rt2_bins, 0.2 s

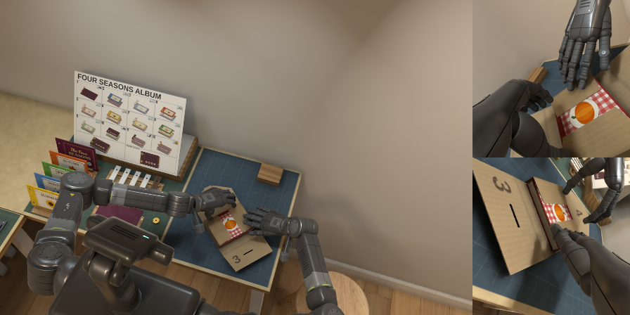R 490 -202 11, 24 -2 -97, 10 99 1, 29, tips 56 104 75, 26 143 98, 4 153 101, -18 145 97, -40 122 86. L 486 -19 50, 19 -15 -97, -75 61 -24, 75, tips 14 -2 124, 21 -92 125, 4 -92 125, -12 -92 122, -28 -93 108. Camera -206 -307 1473, 54 19 -82, 35 -94 2

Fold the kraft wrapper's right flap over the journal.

0 128 128 128 128 128 128 175 128 128 128 129 128 127 128 127 129 128 128 128 128 128 128 129 127 123 141 144 128 48 128 128 128 128 128 128 128 128 128 128 128 128 128 128 128
